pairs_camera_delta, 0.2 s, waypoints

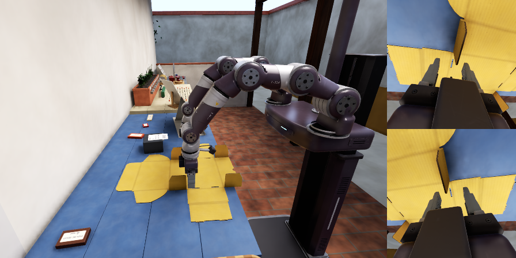R -28 111 1045, 0 95 31, -8 -31 95, 56. L -11 211 806, 1 88 47, -8 -46 88, 56. Base. Camera 1344, -1 -92 -39

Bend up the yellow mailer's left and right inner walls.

R: position x=+27 y=-12 z=+43 rotation rx=+0.6 ry=+0.0 rz=-0.2 | L: position x=+34 y=+19 z=-35 rotation rx=-0.6 ry=+0.1 rz=-0.2 | base forward=+0 left=+0 turn_left=+0.0
